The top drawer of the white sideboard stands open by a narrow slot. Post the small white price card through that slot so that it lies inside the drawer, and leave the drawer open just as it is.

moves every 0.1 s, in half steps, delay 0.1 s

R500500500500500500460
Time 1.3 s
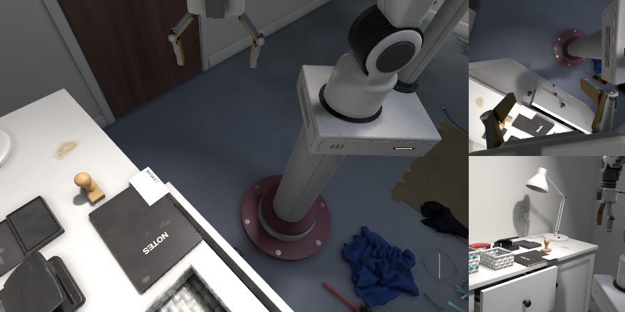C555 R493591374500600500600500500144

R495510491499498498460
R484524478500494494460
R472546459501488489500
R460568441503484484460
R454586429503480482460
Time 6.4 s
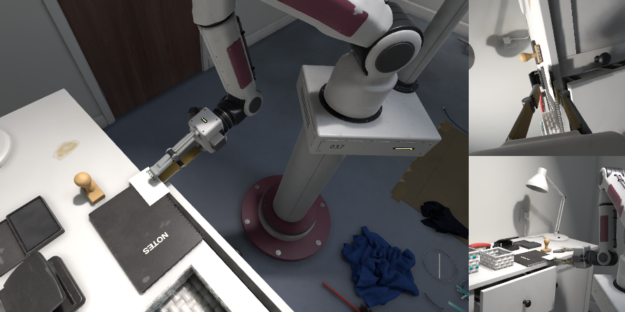C555 R462635330430523432517597516034

hold
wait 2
R498500501500500500466
hold
hold
R500500500
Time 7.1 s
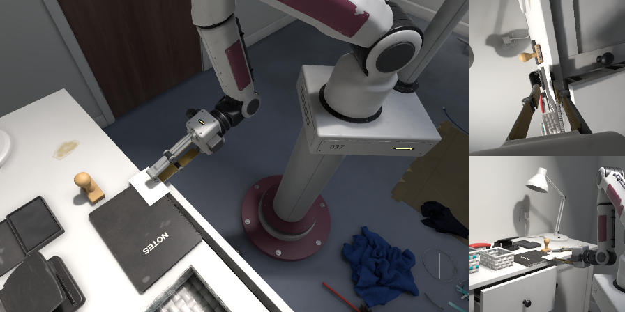C555 R461635329430523432517597516034

hold
hold
hold
hold
hold
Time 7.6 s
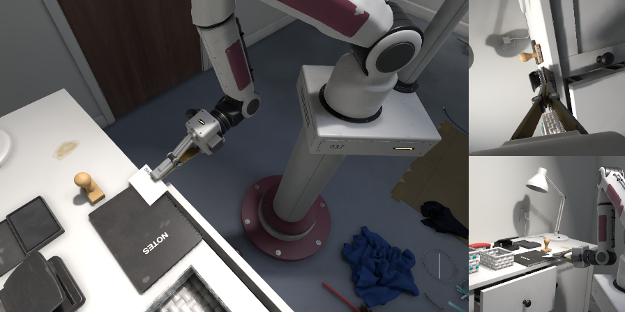C555 R461635329430523432517597516000

hold
R502488499
R505476496503500497500
R508468487508500491500
R514466477514498485500
R522468464519498481500
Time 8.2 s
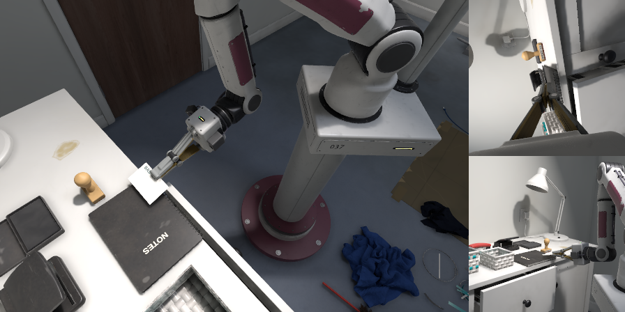C555 R461632328430526433519597518000

R530470457524498476500
R542472447527498473500
R551474444531498471500
R560476439533498471500
R570478438533500471500
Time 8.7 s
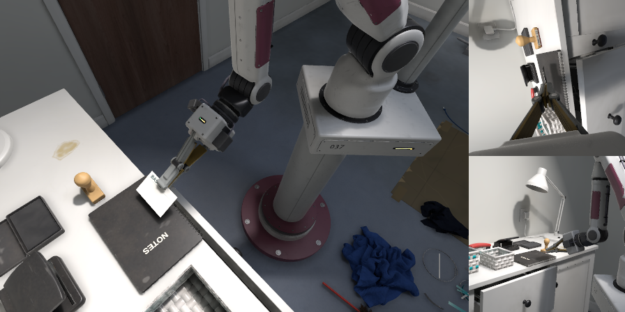C555 R469626318438549439534587535000

R581480438531502471500
R591484442529502472500
R596488446526502475500
R599492449524500476500
R601498453520500477500
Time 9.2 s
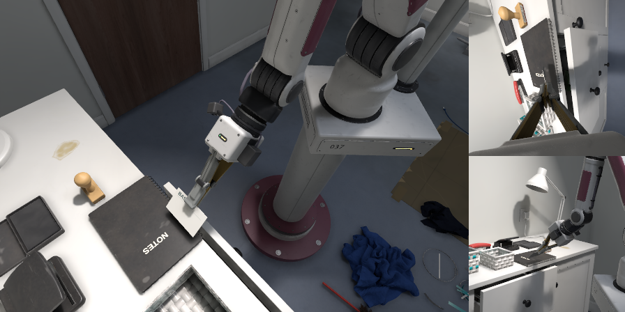C555 R486622306448571452550570551000

R598504458516500478500
R588510461513500481500
R577518465512498484500
R559522469508498487500
R544526473507498489500
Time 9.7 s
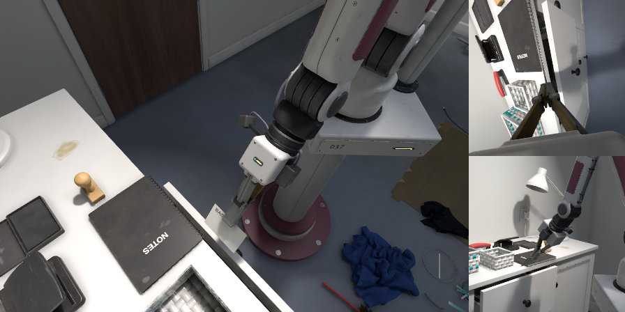C555 R505624297459583461558556558000

R528520483
hold
R505504496
hold
hold
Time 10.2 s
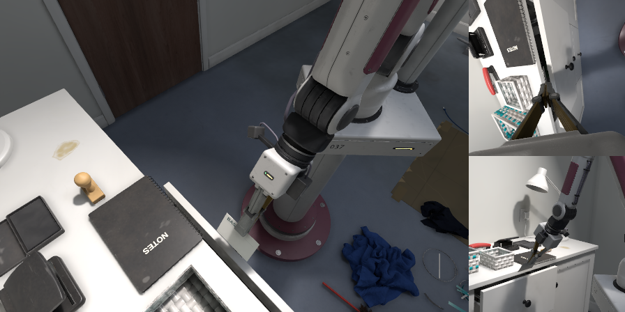C555 R509627295462584462560554560000

hold
R494510495
R491520490
R482534485
R479542481499500498500
R476548478
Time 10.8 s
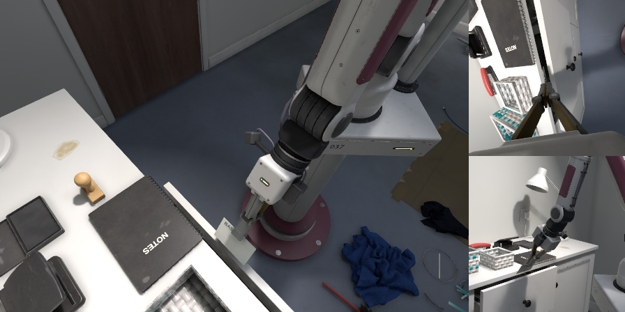C555 R507630293462585463560553560000

R478548478
R481544481
R484536484
R488526489
R491516492500500500510
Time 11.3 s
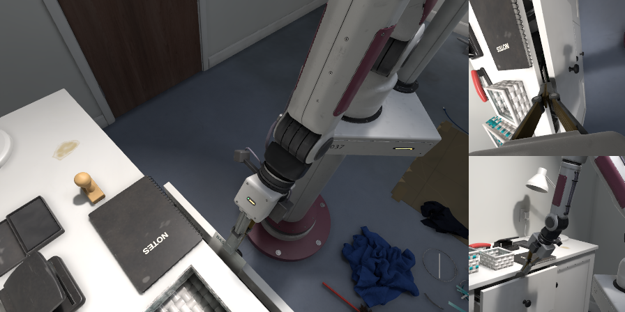C555 R503639289463585462560553560000

hold
R497504499
hold
hold
hold
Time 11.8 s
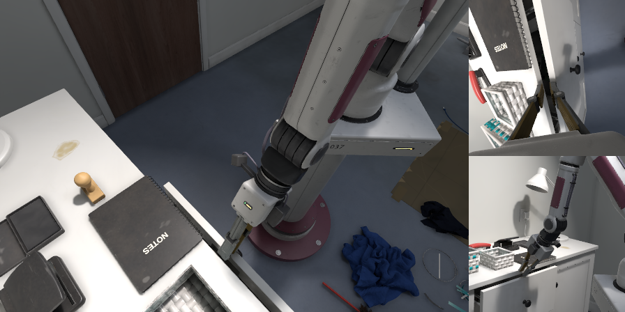C555 R502641289463585462560553560016

hold
hold
R509482508
R516462516500500500540
R527434525500500500540
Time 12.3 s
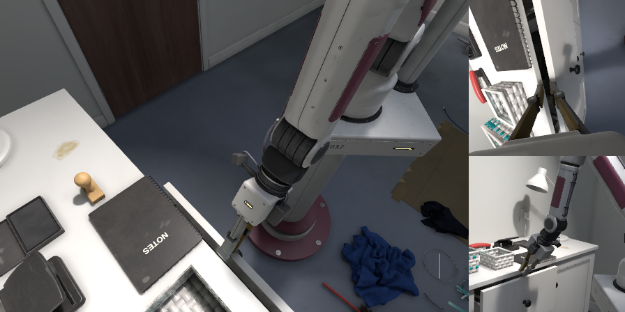C555 R503640289463585462560553560016

R531416530500500500540
R533406531500500500540
R530408528500500500524
R526420523
R521436519
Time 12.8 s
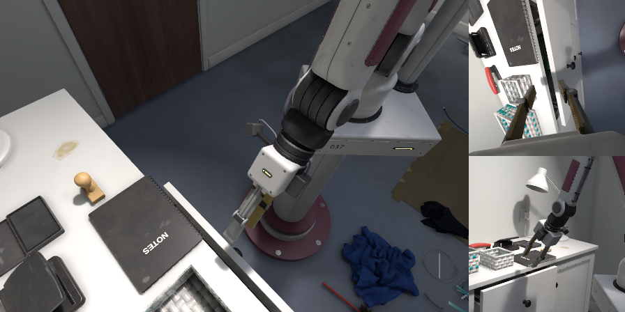C555 R509623295462585462560553559056

R512458511
hold
hold
hold
R500500500
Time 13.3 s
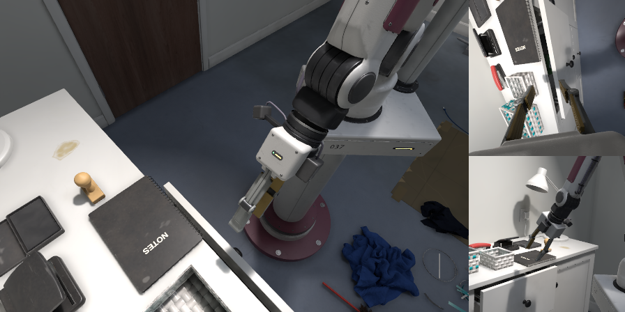C555 R511616297463585462560553560061

hold
hold
hold
hold
hold
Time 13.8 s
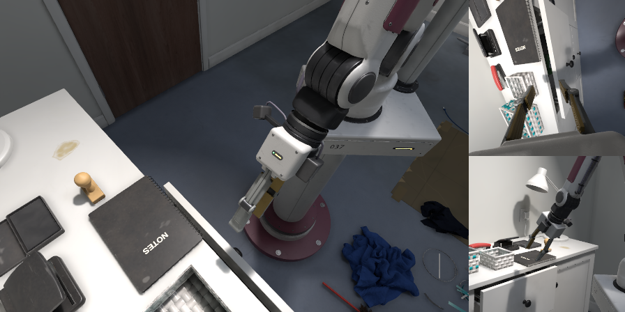C555 R511616297463585462560553560061

hold
hold
hold
hold
hold
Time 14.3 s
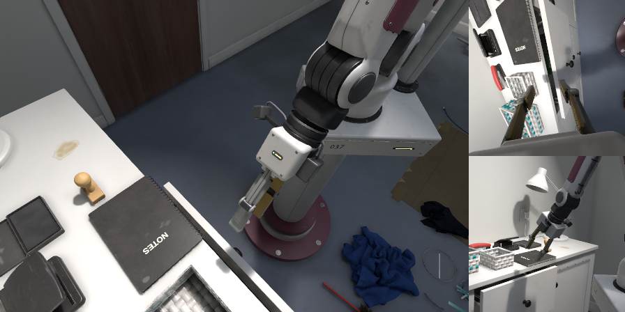C555 R511616297463585462560553560061

done
